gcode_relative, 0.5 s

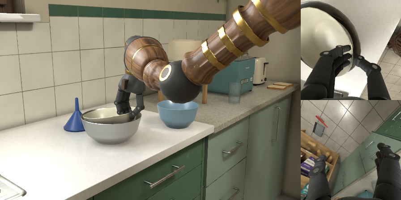R 699 -237 204, 0 0 -100, 0 100 0, 126, tips 0 -75 145, 23 74 147, 0 74 147, -23 74 147. L 592 554 108, 9 11 -99, -64 -76 -14, 0, tips 0 10 145, 23 -9 146, 0 -7 146, -23 -8 146. Camera -452 584 408, 97 -9 -23, -10 -100 0

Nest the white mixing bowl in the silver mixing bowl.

T2 G91 G1 X4.6 Y-13.6 Z41.5 A1.5 B-0.6 C-1.5 S37.1
T2 M100 (thumb) 0.0 24.5 -0.3
T2 M100 (index) 0.0 -20.2 1.2
T2 M100 (middle) 0.0 -21.1 1.2
T2 M100 (ring) 0.0 -20.2 1.2
